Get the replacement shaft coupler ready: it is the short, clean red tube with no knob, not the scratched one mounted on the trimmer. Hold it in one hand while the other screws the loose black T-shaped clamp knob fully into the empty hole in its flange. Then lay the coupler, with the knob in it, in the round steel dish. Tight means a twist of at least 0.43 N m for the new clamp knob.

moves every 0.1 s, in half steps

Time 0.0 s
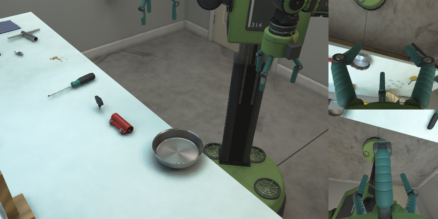C537 R491602498500600500401500513102e475564564 L571623442500600500599500487102e636578463

R500500500500500500484
R496506496500504500500
R490516487500510500500
R480534472500524500500
R466554454500540500500
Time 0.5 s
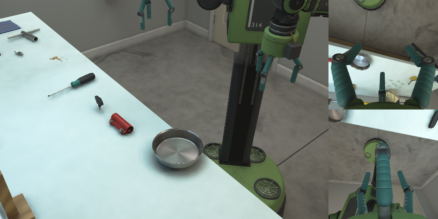C537 R489605495500600500402500521086e475564563 L571623442500600500599500487102e636578463

R455574440500552500500
R449584432500560500500
R448588428500562500500
R446590426499564501500
R445590425499564501500
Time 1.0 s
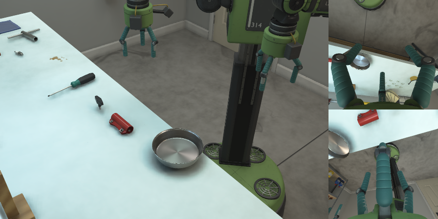C537 R478623481500600501421500561086e473564551 L571623442500600500599500487102e637578463

R445590425499566501500
R445590425499566501500
R445592425497566500500
R445592425496564502500
R445590425497564503500
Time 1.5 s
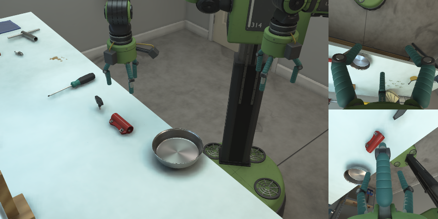C537 R466643465501600501459500591086e474566533 L571623442500600500599500487102e637578463

R452590435499556501500
R465592450499542501500
R478582468497526500500
R490564485
R497538494
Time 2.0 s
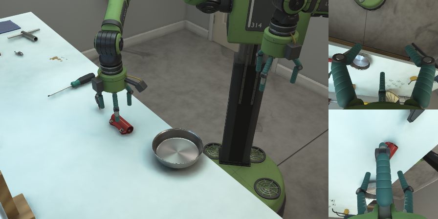C537 R460660456500600501483500598086e475574518 L571623441500600500599500487102e636578463

R501520499499502501500
hold
R500502500
hold
hold
R500508500
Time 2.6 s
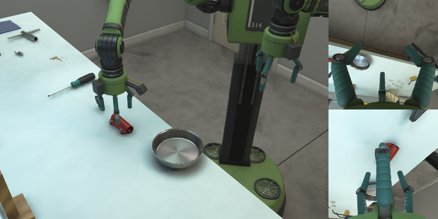C537 R460662456500600500483500599086e475575518 L571623442500600500599500487102e636578463

R500520500
R499540499
R499554499
R499556499
R499548499
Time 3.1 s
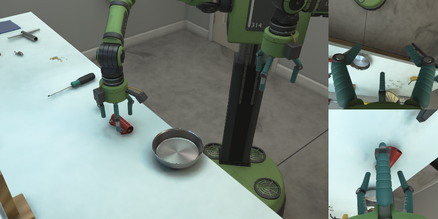C537 R460670456500600500483499599086e475578515 L571623442500600500599500487102e636578463

R499536499
R500526500
R500516500
hold
hold
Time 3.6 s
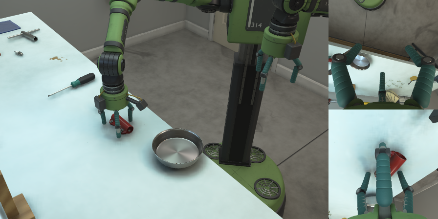C537 R460676456500600500483500599086e475581513 L571623442500600500599500487102e636578463

hold
R500500500500500500460
R500500500500500500460
R500500500500500500460
R500500500500500500460
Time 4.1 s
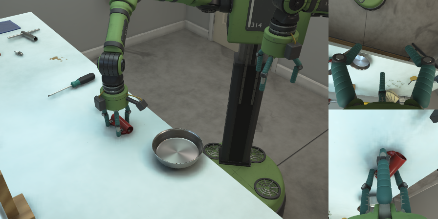C537 R460676456500600500483500599059e475581513 L571623442500600500599500487102e636578463

R500500500500500500490
R500500500500500500490
R500500500500500500490
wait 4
R500486500
R501468501500502500500
R507438501500514497500
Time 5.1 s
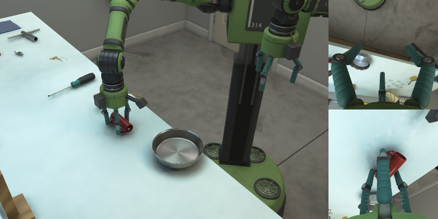C537 R460673456500600500484500599059e475580514 L571623441500600500599500487102e636578463

R514418503501530496500 L499500501499502501460
R528426502503558491500 L489504503497512509460
R540448502507584487500 L472510503495528517460
R548470502508600486500e518468495 L446520504491554536460
R550478500507606484500e518466495 L419528506486578550474
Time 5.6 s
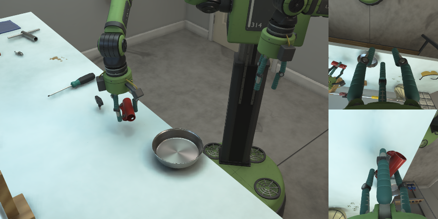C537 R467660457508600501535496593059e477572517 L565626442487599498594512467043e638580462

R550480500508608486500 L401534511482596563500
R551480502510608484500 L393534514476604568500
R551480502512608484500 L389534515465606571500
R551480502515608484500 L387534514454602575500e507608493
R550480503518608484500e511478505 L389534512442594578500e504614501
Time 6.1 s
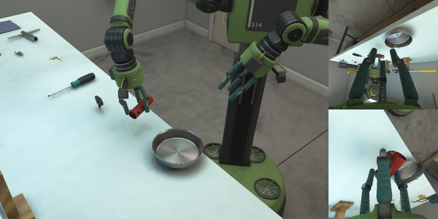C537 R478656457519598498591483538059e481565516 L541633445441580505531529410037e642599459

R548480502521606484500e503488511 L391534512435584579500e495620509
R547482503521598484500e499492513 L401530513435572576500
R541482503521588484500e497494511 L410526513438560571500
R540484502519582483500e497494511 L417526512443550562500
R541484501519584483500e499492513 L418528513453542552500
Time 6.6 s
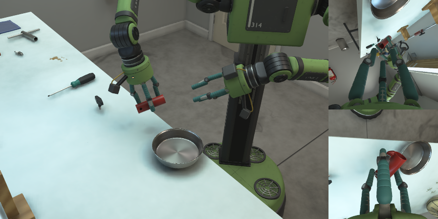C537 R488652457529596496591471469059e481562519 L521639448412545515477487404037e638623462

R538486501519582485500e498492517 L422526512463530539500
R530486501517566488500 L434522511478518523500
R520490502511544491500 L452516510489508512500
R511494503506524494500 L475510506
hold
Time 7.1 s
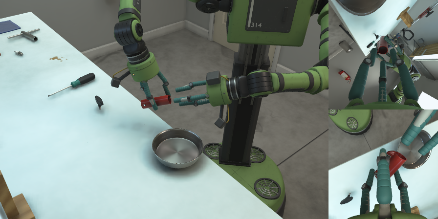C537 R493650458534594493569470434059e481561521 L510643450408534520469470410037e625632468

hold
hold
hold
L493502502
L485504505
L470510508
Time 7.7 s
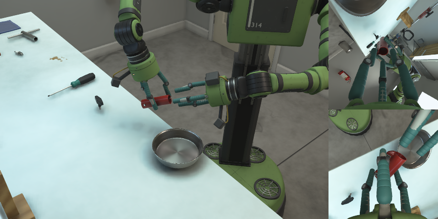C537 R493650458534594493569470434059e481561521 L509644450408534520469470409037e624632468

L459514511
L452518510
L451516511500502500500
L461514509
L472510506
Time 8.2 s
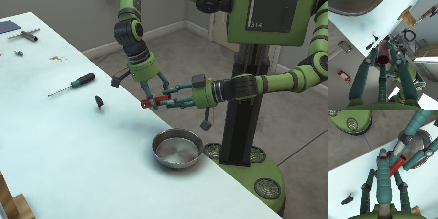C537 R493650458534594493569470434059e481561521 L499647452408534521468471410037e614632472

L486504503
hold
hold
L500500500
L500500500500500500463
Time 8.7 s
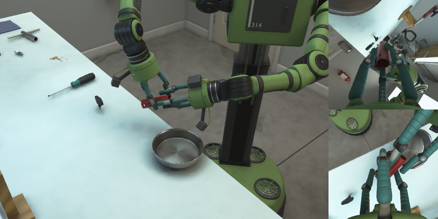C537 R493650458534594493569470434059e481561521 L498648452408534521468471410036e612631473

hold
hold
L500500500
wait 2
R500500500500500500515
hold
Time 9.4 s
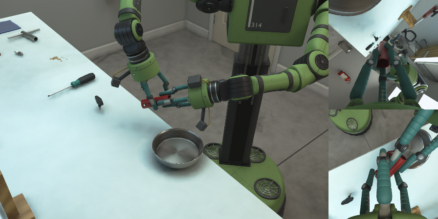C537 R493650458534594493569470434059e481561521 L498648452408534521468471410027e612631473

hold
hold
hold
hold
R497494500
R493482502
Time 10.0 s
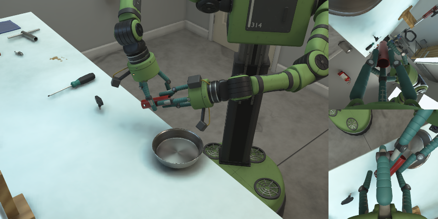C537 R493650457534594493569470434074e481561521 L498648452408534521468471410027e612631473

R480462506499496501500
R463442512496488504500
R440444525493470510500
R415472543489446517500
R398502555486426523500 L500500500506498497500
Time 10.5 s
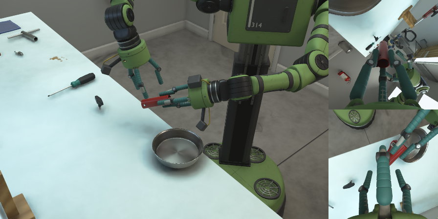C537 R483641461530595494580472446074e480559528 L498648452408534521468471410027e612631473

R388522559486414526500 L499500499518492495500
R388528559488410527500 L499500499539484491500
R388530559488410527500 L500500500566474486500
R388528559491408527500 L501500501587466481500e507492493
R390530560495408526500 L501500501601462478500
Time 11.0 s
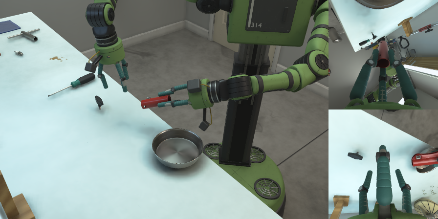C537 R459646474513599498599487510074e472567538 L498648452408534520480505402027e612631473

R397536556496416524482 L500500500608460476500
R412548546498428520500 L501500499613458475500
R438554532499448516500 L501498499613458475500e504488493
R466550518500472508500 L501498499613458475500
R487536507 L501500499614458476500
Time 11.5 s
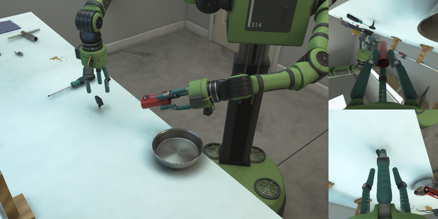C537 R442656483501600500584500555056e468575544 L497648452408535520515576437027e613629471

L503500500614458476500
L501500501613458475500e505486491
L501498501613458475500
L500500500613458475500
L500500500614456476500
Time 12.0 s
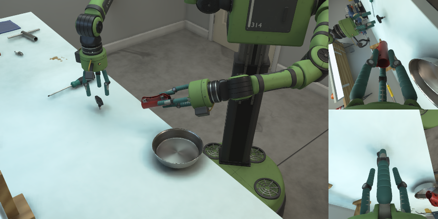C537 R442658483500600500583500556056e468576543 L498648452408534520538590522027e614626470

L500500500614456476500e505484491
L501500501613458475500
L501500499611460476500
L500500500607460478500
L500500500592466480500
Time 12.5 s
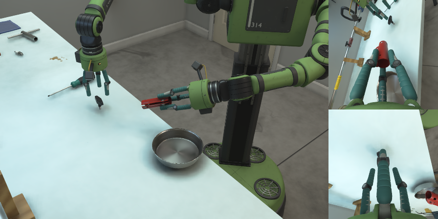C537 R442658483500600500583500556056e468576543 L498648452408534520532533589027e614623468

L500498500569474486500
L501500501545484491500
hold
hold
L500498500
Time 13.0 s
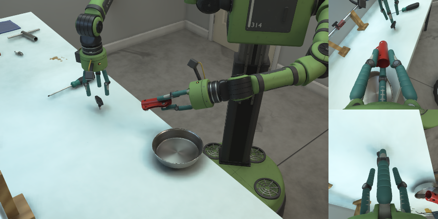C537 R442658483500600500583500556056e468576543 L498648452408534520521500598027e614622468

hold
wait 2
R500512500500500500490
R500524500
R499538499 L500500500
R497544500
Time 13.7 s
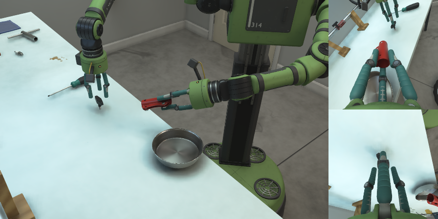C537 R442662483500600500583500556046e467578543 L498648452408534520521500598027e614622468

R497542500
R500532500
R500518500
hold
R500502500
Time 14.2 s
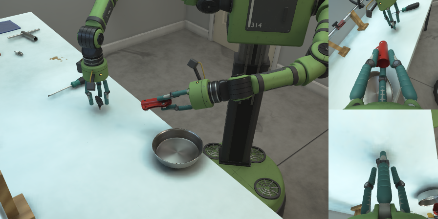C537 R442668483500600500583500556046e466581541 L498648452408534520521500598027e614622468

hold
R500500500500500500460
R500500500500500500460
R500500500500500500460
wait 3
R500500500500500500460
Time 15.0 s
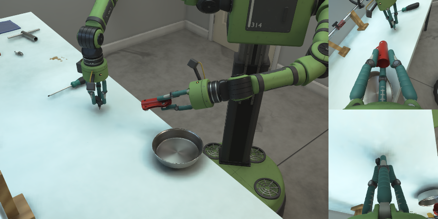C537 R442668483500600500583500556025e466581541 L498648452408534520521500598027e614622468

hold
hold
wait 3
R500486500
R501468499500498500500
R508436491497488497500
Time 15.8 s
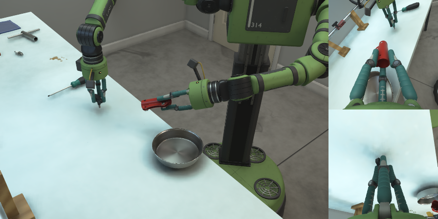C537 R442665483500600500583500556025e467580542 L498648452408534520521500598027e614622468

R518414484497474494500
R536412465493446487500
R553424448490418482500
R564440436485400478500
R568448432484394476500
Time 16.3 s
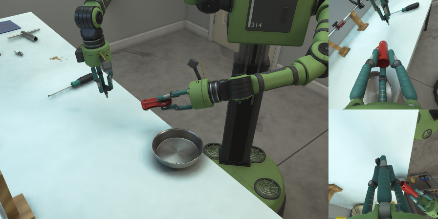C537 R451648474512599496545498589025e468577541 L498648452408534520521500598027e614622468

R568448432480394478500
R571448432474394478500
R571448432470394477500
R571448432467396477500
R566454433466402478500
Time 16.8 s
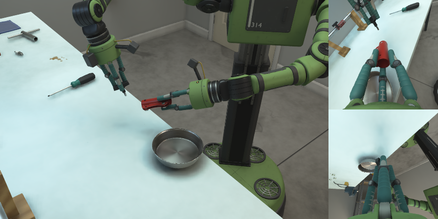C537 R466637459533594495470516594025e470576529 L498648452408534520521500598027e614622468

R564464439468410481500
R557492455474434486500
R549520472483458492500
R535536487491480495500
R524536495
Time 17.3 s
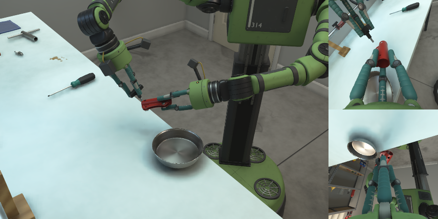C537 R477638451542590496439532572025e473578520 L498648452408534520521500598027e614622468

R513524498499498499500
R506512500
hold
hold
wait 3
R503506500
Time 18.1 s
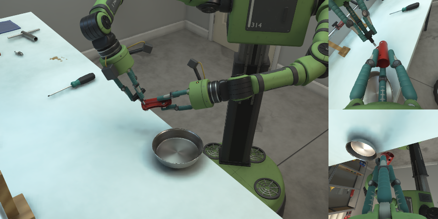C537 R478640451543590496439532572025e472579520 L498648452408534520521500598027e614622468

R504512498
R506516500
R504514498
R501510499
R500506497
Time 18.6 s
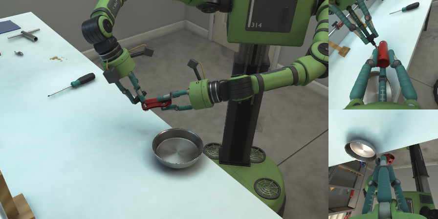C537 R479643451543590496439532572024e472579520 L498648452408535520521500598027e614622468

R497504497499500501500
R499504499497500506500
R500506500495502509500
R504506501493504513500
R507508504492506514500
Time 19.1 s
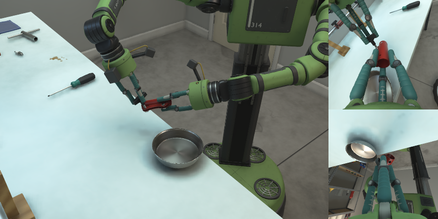C537 R479643450540592494438532572024e472579521 L498649452409535520521500598027e614621468

R510510504492504514500
hold
hold
hold
R501508501
